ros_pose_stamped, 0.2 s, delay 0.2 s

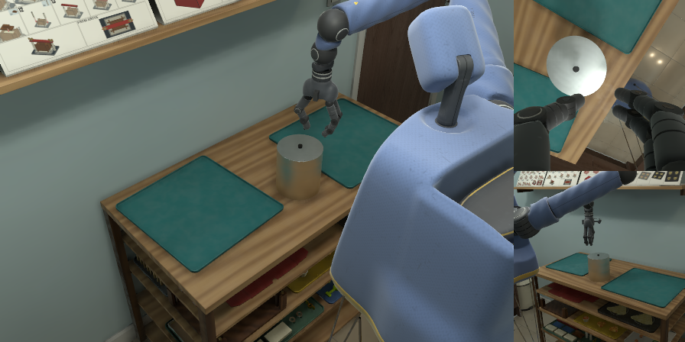R 590 -165 1144, 1 1 -100, -87 -49 -1, 45, tips 0 -34 176, 15 33 178, -15 33 178. Base. Camera -423 816 2081, 63 -46 -63, -59 -80 -1
pose: {position: {x: 0.5900, y: -0.1650, z: 1.1441}, orientation: {x: -0.864, y: 0.503, z: -0.002, w: 0.006}}
gripper: {position: 0.0447}
thumb: {thumb_x: 0.0000, thumb_y: -0.0345, thumb_z: 0.1764}
index: {index_x: 0.0152, index_y: 0.0329, index_z: 0.1781}
middle: {middle_x: -0.0152, middle_y: 0.0326, middle_z: 0.1780}
base: {forward: 0.0000, left: 0.0000, turn_left: 0.000}

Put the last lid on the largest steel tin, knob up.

pose: {position: {x: 0.5602, y: -0.1676, z: 1.1618}, orientation: {x: -0.865, y: 0.503, z: 0.003, w: 0.002}}
gripper: {position: 0.0451}
thumb: {thumb_x: 0.0000, thumb_y: -0.0348, thumb_z: 0.1762}
index: {index_x: 0.0152, index_y: 0.0330, index_z: 0.1780}
middle: {middle_x: -0.0152, middle_y: 0.0327, middle_z: 0.1779}
base: {forward: 0.0000, left: 0.0001, turn_left: 0.000}
